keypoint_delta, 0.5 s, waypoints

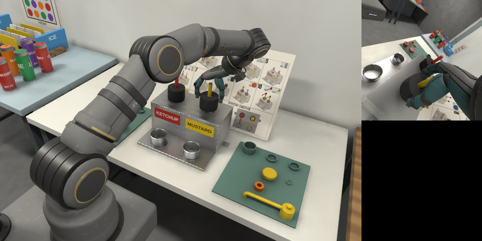R 100 454 728, 0 100 0, -90 0 43, 62, tips 13 2 105, 20 76 106, 5 77 106. Base. Camera 616, 1 60 80, 100 -2 0

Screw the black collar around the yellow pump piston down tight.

R500500500493500503508500497t500502500i500495500m501495500 B500500500
